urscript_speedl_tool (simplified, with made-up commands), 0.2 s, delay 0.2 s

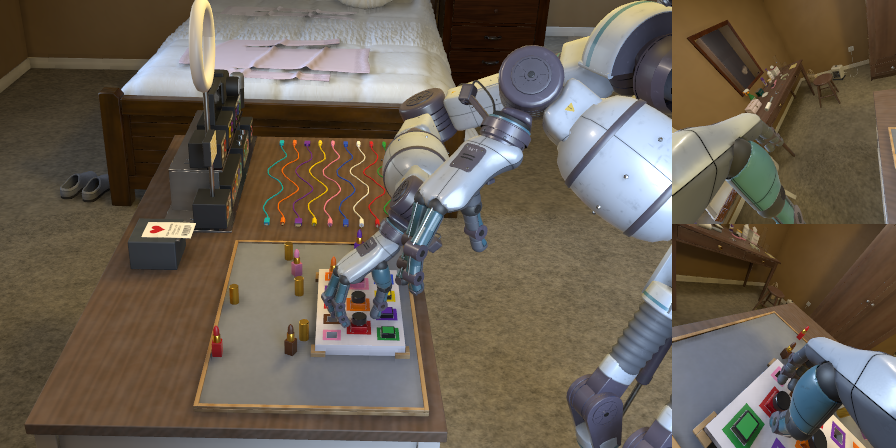R 60 892 1342, 0 100 2, -96 0 -27, 45, tips 22 25 153, 34 90 155, 9 91 155. L 154 531 935, 0 100 0, 74 0 67, 119, tips 22 14 152, 30 -130 154, 6 -130 154. Camera 962, 1 46 89, 100 -2 0

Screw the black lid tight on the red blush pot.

right: speedl(in_tool([-0.006, -0.002, 0.004, 0.00, 0.04, -0.35]), a=5)
right: rq_move(159)
right: set_thumb([0.000, 0.000, 0.000])
right: set_index([0.000, 0.000, 0.000])
right: set_middle([0.000, 0.000, 0.000])
left: speedl(in_tool([0.001, 0.003, 0.000, 0.00, 0.00, 0.00]), a=5)
left: rq_move(0)
left: set_thumb([0.000, 0.000, 0.000])
left: set_index([0.000, 0.000, 0.000])
left: set_middle([0.000, 0.000, 0.000])
